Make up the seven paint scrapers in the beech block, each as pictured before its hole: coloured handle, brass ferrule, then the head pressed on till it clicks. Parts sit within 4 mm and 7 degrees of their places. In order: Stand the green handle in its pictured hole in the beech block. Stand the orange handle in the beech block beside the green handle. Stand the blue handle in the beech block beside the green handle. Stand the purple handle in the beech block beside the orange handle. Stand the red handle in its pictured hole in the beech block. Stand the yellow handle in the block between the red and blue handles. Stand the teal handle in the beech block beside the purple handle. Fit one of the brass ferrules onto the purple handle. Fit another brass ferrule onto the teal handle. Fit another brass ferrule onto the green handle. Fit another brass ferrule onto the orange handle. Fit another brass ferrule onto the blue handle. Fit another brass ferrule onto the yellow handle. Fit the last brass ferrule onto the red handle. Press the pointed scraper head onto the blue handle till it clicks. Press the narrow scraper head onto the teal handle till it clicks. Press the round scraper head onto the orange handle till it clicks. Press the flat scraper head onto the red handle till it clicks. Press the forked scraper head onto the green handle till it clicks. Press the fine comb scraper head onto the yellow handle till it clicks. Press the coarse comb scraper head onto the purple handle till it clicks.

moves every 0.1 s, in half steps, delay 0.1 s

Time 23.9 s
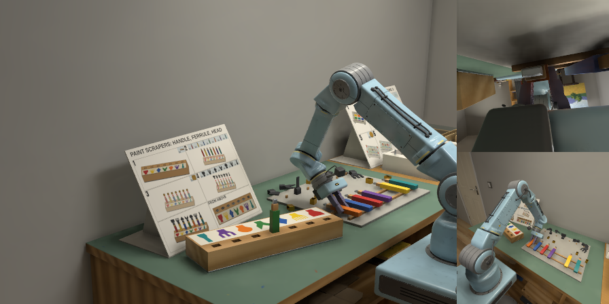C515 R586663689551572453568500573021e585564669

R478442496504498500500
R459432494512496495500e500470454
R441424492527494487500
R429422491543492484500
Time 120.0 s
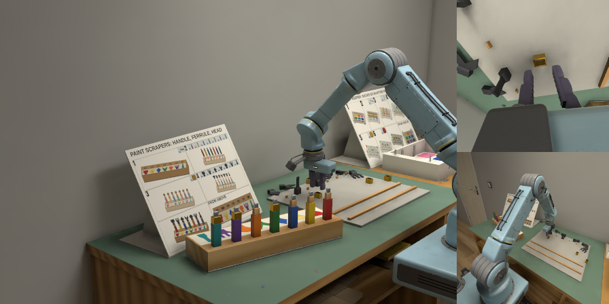C515 R570660733506600507570501429029e610556687

R500510502
hold
hold
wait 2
R504512498498500500500
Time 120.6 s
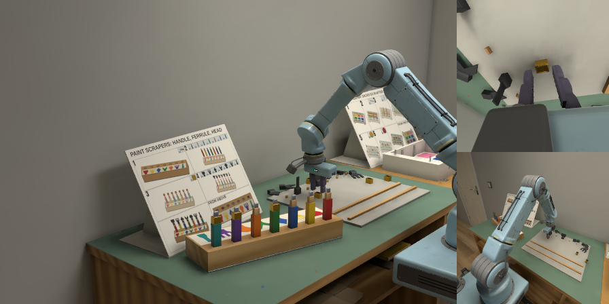C515 R570661733506600507571501429029e610556687

R506522495
R504524498
R502518500
R502510500500500502500
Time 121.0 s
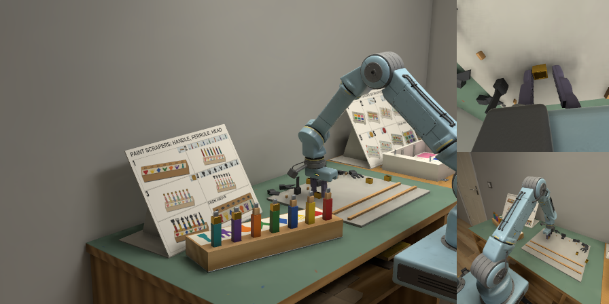C515 R571666733506600506571501429029e609558689

R502504500
hold
hold
hold
R500500500500500500471
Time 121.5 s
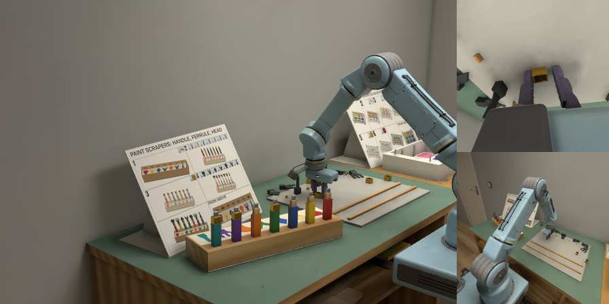C515 R571666733505600506570501429029e609558689

hold
hold
hold
hold
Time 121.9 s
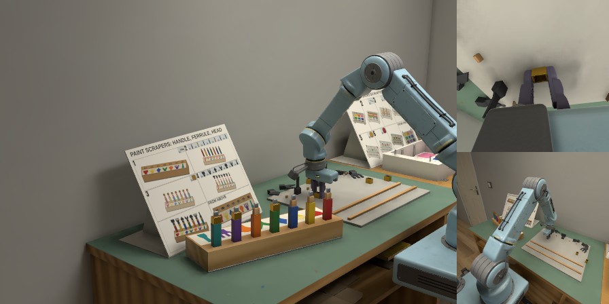C515 R571666733505600506570501429020e609558689

hold
R498490498
R495472494
R488460477500498500500
R477460448500494500500
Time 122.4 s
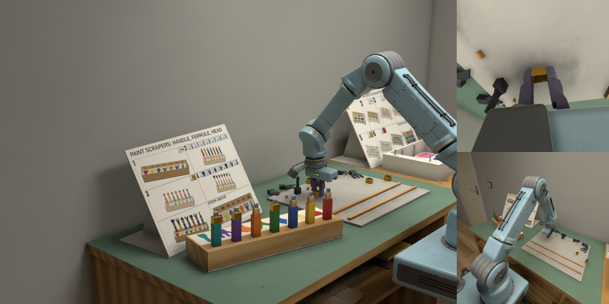C515 R570662732505600507571501429020e610555686

R462464419500484498500
R455466402498472498500
R448466394498464500500
R450468392498460500500
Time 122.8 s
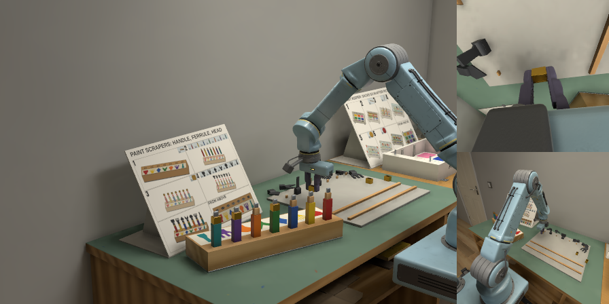C515 R561655714504600507581500441020e609549674

R447468388498458500500
R447468390498456500500e500482458
R448468392498458500500
R448466392500458502500
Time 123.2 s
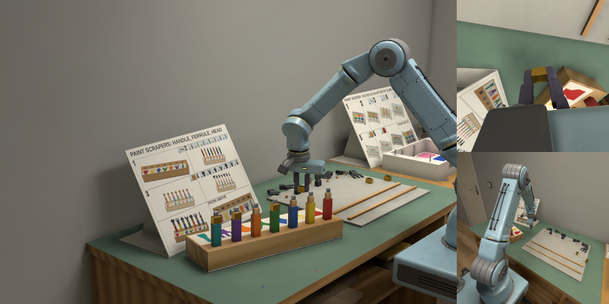C515 R550647690502600507595500470020e608546664

R447468388500458502500
R450468392500458500500
R448468394500458500500
R447466388500458500500
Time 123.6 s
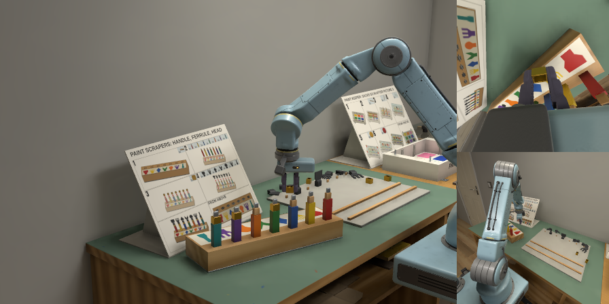C515 R538640666499600507600501502020e605545654

R447468390500458500500
R448468392500458502500
R448470392500458502500
R450468392502460502500
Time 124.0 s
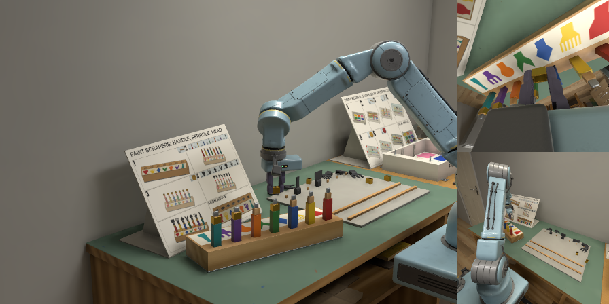C515 R526633642497600507594501533020e600548645

R453472402502470500500e466528463
R460478417502482500500
R472494442500490500500
R487510469
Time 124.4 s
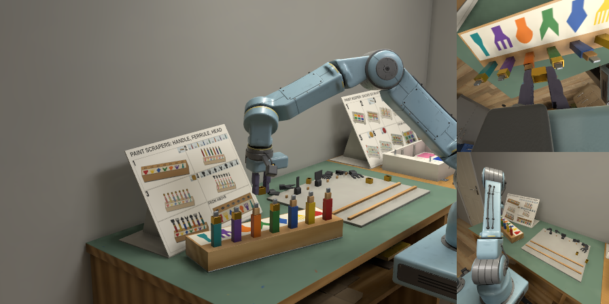C515 R517627622495600508586500551020e594553638

R495514488
R498510498
hold
hold
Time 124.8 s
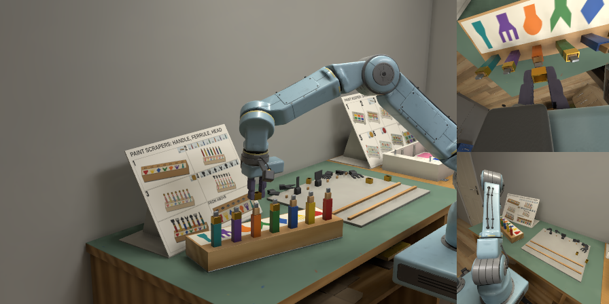C515 R516630619495600507586500552020e592555637

hold
R500500500
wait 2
R500508500498500500500
R500514500496500500500
R500516500496500498500
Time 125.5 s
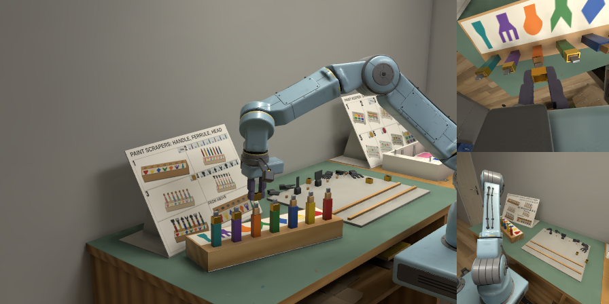C515 R515631620495600506586501552020e592555637

R500516500
R498524500
R500530500
R500530498
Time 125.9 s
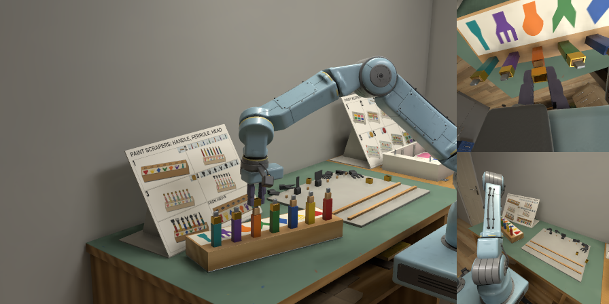C515 R515635620496600505586501552020e590557638

R500524498
R500514500
R500506500
hold
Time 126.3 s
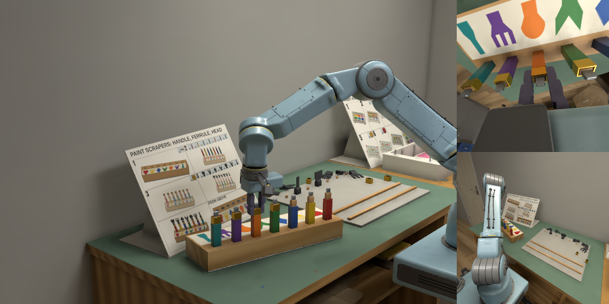C515 R515640619496600505586501552020e589558638

hold
hold
R500502500500500500510
R500502500500500500509
hold
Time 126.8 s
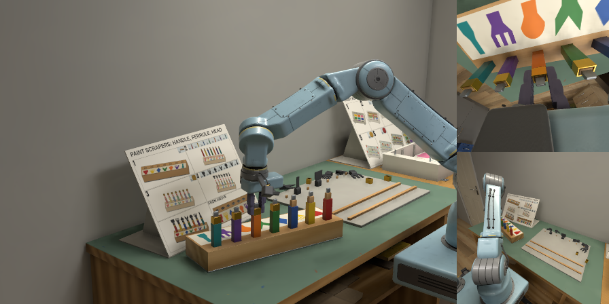C515 R515640619496600505586501552028e589558638

hold
R500494500
R498484498
R496466500
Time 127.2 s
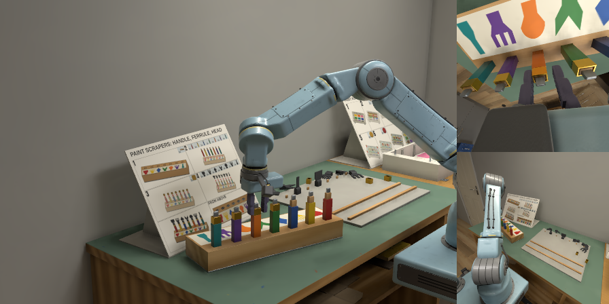C515 R515638619496600505586501552029e590558638

R498446504
R503450532500498500500
R505478574500496500500
R504500606500492500500
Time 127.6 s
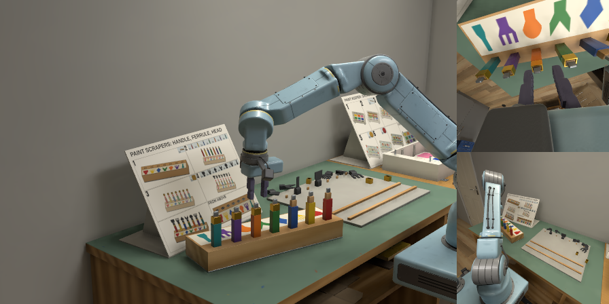C515 R516630627495600505585501553029e593554641

R506510622500488500500
R508514626500484500500
R508514630500484500500
R512514627500484500500e513504573
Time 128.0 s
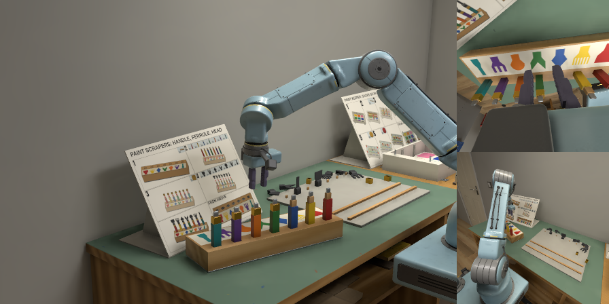C515 R517632654495600505579501562029e596553655

R516516627500484502500e517506573
R520518625502484502500e518508567
R526518626502482500500
R530518622500482500500
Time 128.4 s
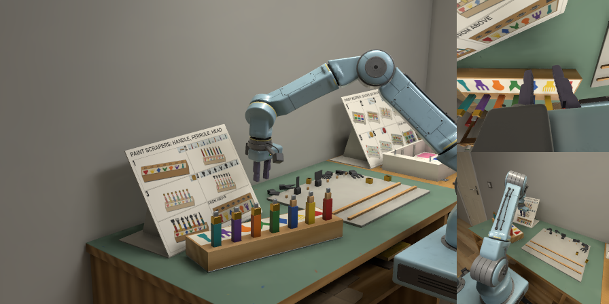C515 R522636682494600505570501572029e600555671

R535520619500484500500
R540520621502484500500
R539522619502484502500
R543522618500484502500
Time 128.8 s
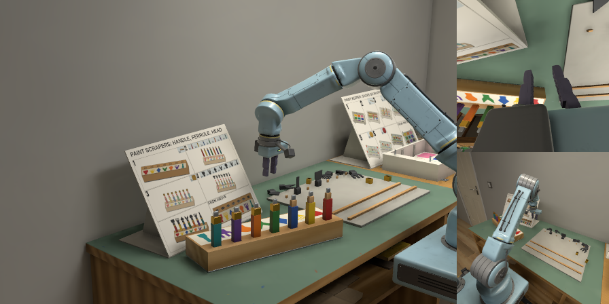C515 R531640708493600505560500580029e606558684

R547522616500484500500
R553526614502484500500
R557528609502484502500
R564528606500484502500e544524564
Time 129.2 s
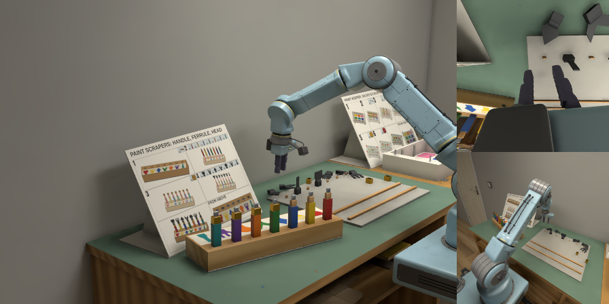C515 R542646733492600504549500587029e613563698

R570530602500482500500e548524562
R576532599502484500500e549524556
R577532593502486502500
R574534583502488502500
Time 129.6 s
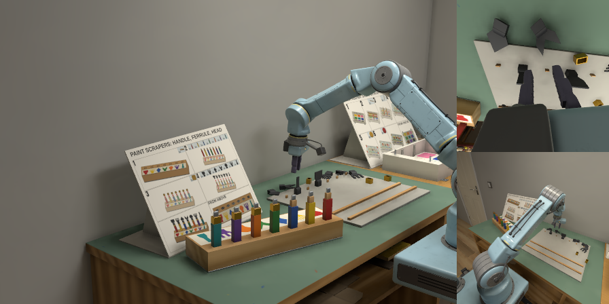C515 R559653755491600504538500592029e623568710

R563534570
R541532546500498500500
R518530524
R505522508
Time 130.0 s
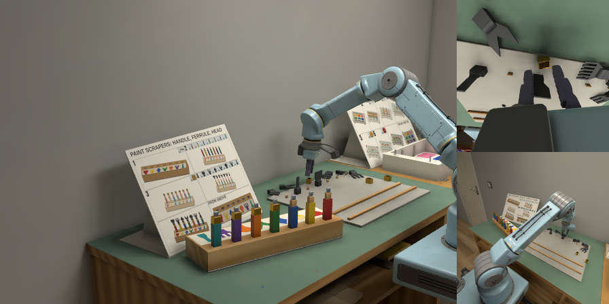C515 R569660766491600504535500594029e629573717

R500512502
R500504500
hold
hold
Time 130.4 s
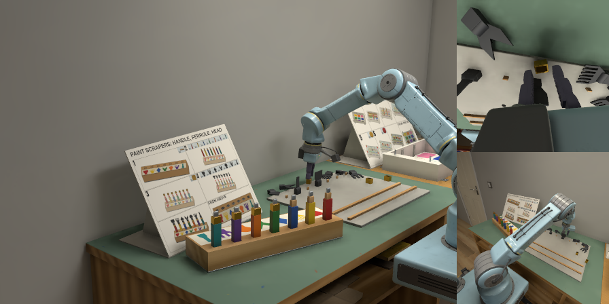C515 R569661766491600504535499594029e628574717

hold
R500512502
R499524506502500498500
R499526506
R498518502
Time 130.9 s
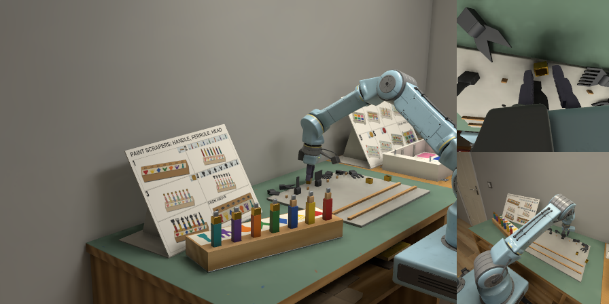C515 R568665767492600505535498594029e627577718

R500510502
R500506502
hold
hold
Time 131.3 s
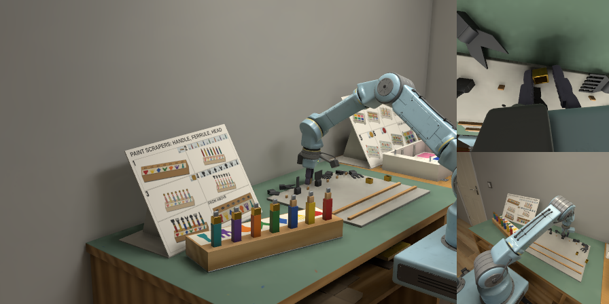C515 R568667767492600505535498594029e627578718

R500500500
hold
hold
R500500500500500500471
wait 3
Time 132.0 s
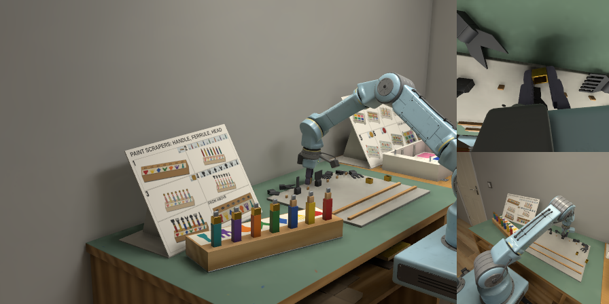C515 R568667767492600505535498594020e627578718

hold
hold
R500490500
R500470498
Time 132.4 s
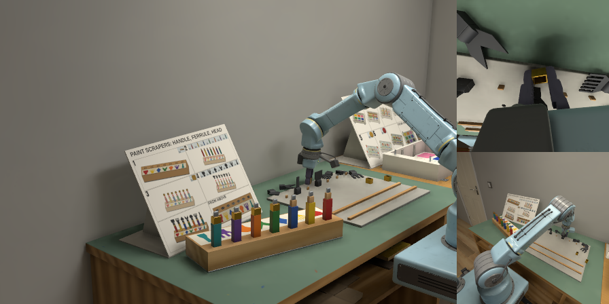C515 R568666767492600505535498594020e627577718

R497446488
R493426473500502500500
R489414447498506500500
R484414421498512500500
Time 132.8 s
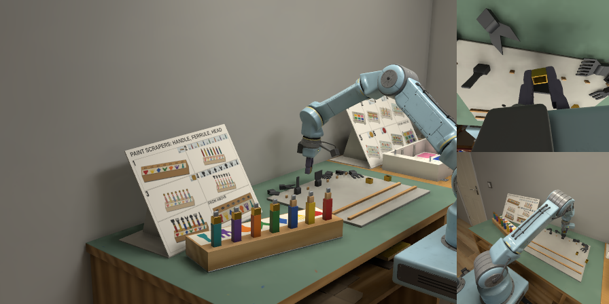C515 R567651761492600505537499593020e628567712

R481430401498516500500e504428437
R477454388498518498500e500438438
R477470380500518498500
R476474376500518500500
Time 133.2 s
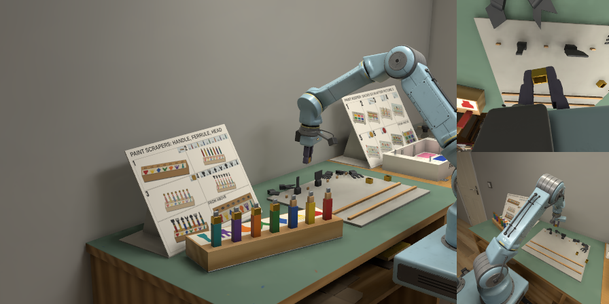C515 R562640738492600505549499587020e628552697

R476474374498520500500
R476476376498520498500
R474476376500518498500
R474476376500518500500
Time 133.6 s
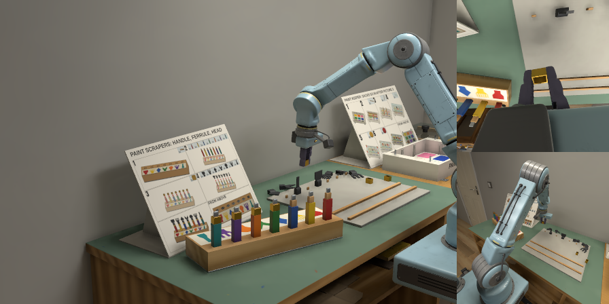C515 R556634710493600506561499579020e625543681

R476476376498520500500
R476476376498520500500
R474474378500518500500
R474474376500518500500e491486447
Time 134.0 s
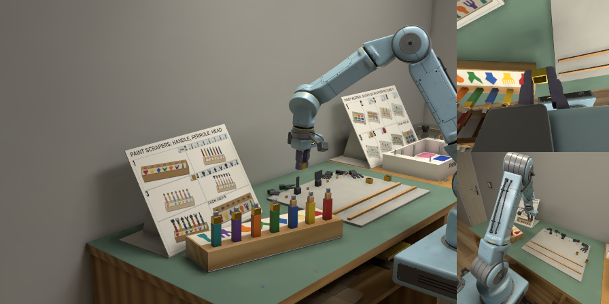C515 R551629683494600507572500569020e623538667

R476476376500518500500
R477476380500518500500
R476480378498518500500
R474486378498518500500
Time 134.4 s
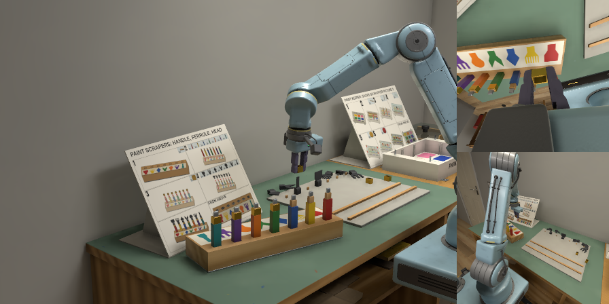C515 R545624656494600507582500558020e620536655

R478500392500514500500
R481520409500508500500
R488530441
R495530470
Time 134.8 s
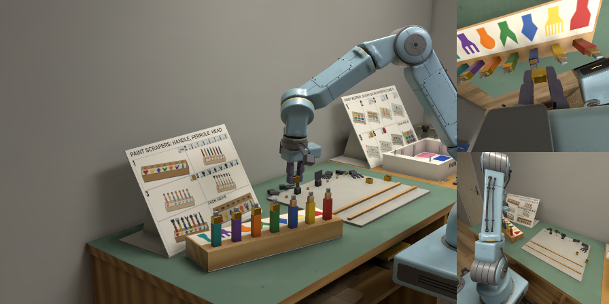C515 R541627636495600507585501552020e614538648

R499522490
R500512500
hold
R500500500
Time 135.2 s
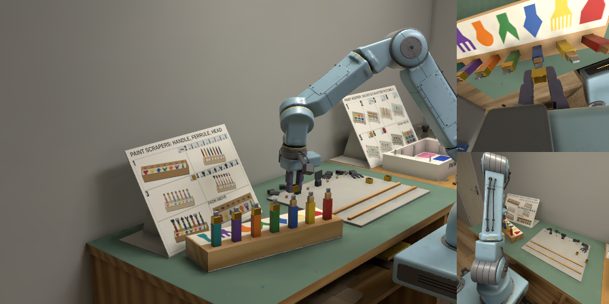C515 R541630635495600507585501552020e612539647

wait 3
R500508500498502500500
R498516500
R498518500498502498500
R500518500
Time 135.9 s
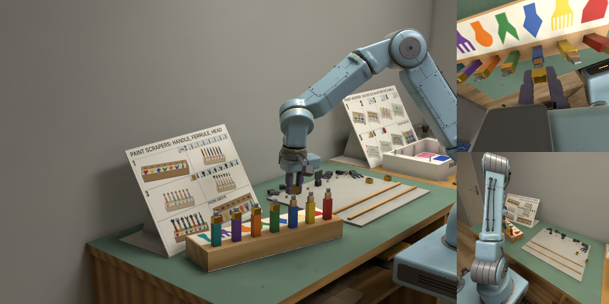C515 R540632635495600506586501551020e611540648

R500524500
R500530500
R500528500
R500524500
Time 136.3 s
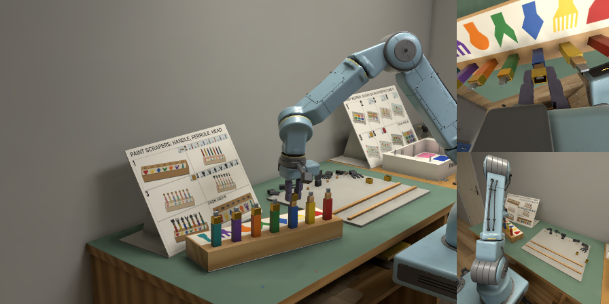C515 R540638635496600506586501551020e608542648

R500514500
hold
hold
hold
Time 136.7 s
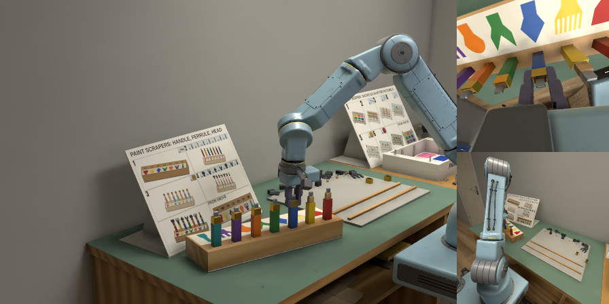C515 R540640635495600506586501551020e607543648

hold
R500502500500500500510
R500502500500500500509
hold
hold
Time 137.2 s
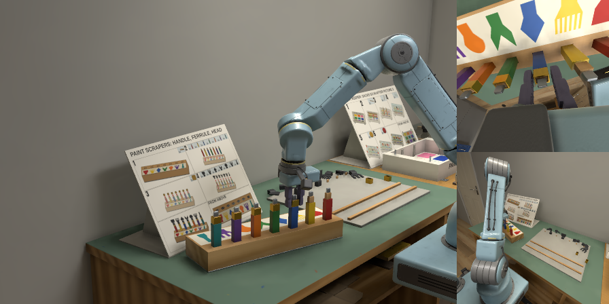C515 R540640635495600506586501551029e607543648

R500494498
R498484496
R498466496
R502446502
